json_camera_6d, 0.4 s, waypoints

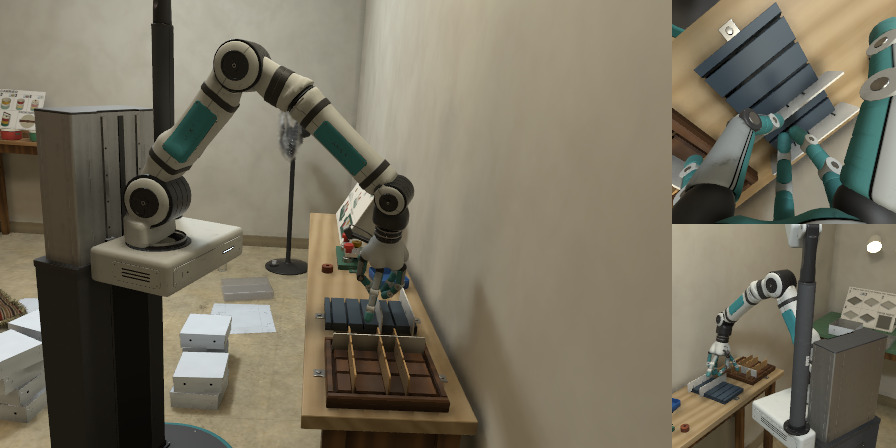R 100 154 1207, -8 85 52, 100 5 7, 12, tips 0 -14 146, 112 -36 129, 8 12 147, -8 12 147, -112 -36 129. Base. Camera 551, 7 -96 -27
{"arm": {"position": [0.100, 0.154, 1.207], "rotation": [-0.029, -0.522, 0.852, 0.996, 0.052, 0.066], "gripper": 0.012, "thumb": [0.000, -0.014, 0.146], "index": [0.112, -0.036, 0.129], "middle": [0.008, 0.012, 0.147], "ring": [-0.008, 0.012, 0.147], "little": [-0.112, -0.036, 0.129]}, "base": [0.000, 0.000, 0.000]}

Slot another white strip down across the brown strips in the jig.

{"arm": {"position": [0.099, 0.184, 1.217], "rotation": [-0.012, -0.522, 0.853, 0.997, 0.060, 0.051], "gripper": 0.012, "thumb": [0.000, -0.014, 0.146], "index": [0.112, -0.036, 0.129], "middle": [0.009, 0.012, 0.146], "ring": [-0.008, 0.012, 0.147], "little": [-0.112, -0.036, 0.129]}, "base": [0.000, 0.000, 0.000]}
